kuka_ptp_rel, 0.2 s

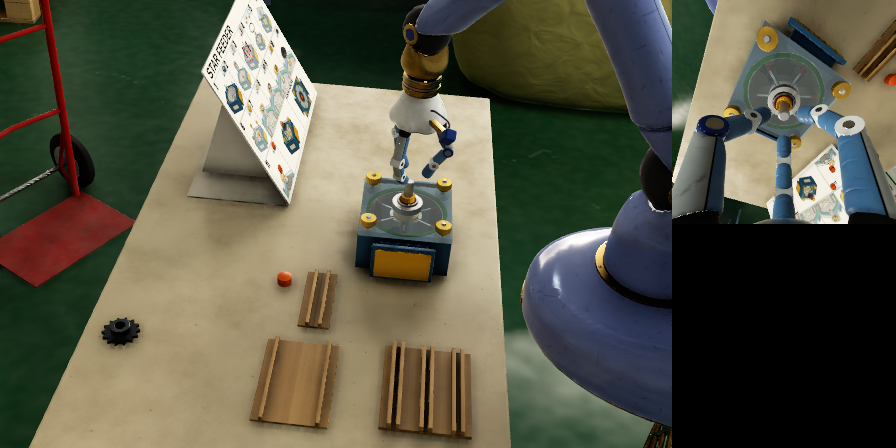R joints -5 26 -29 115 18 44 -48, 450 -132 159, 0 0 -100, 97 24 0, 34, tips 0 -25 146, 22 12 147, -22 13 147. Torso joints 591. Base. Camera 227 1072 980, 22 -76 -61, -95 -31 4

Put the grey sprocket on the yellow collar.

PTP_REL {A1 -0.42, A2 -1.04, A3 -0.42, A4 -0.48, A5 -0.89, A6 1.40, A7 0.75}
GRIP(33.8)
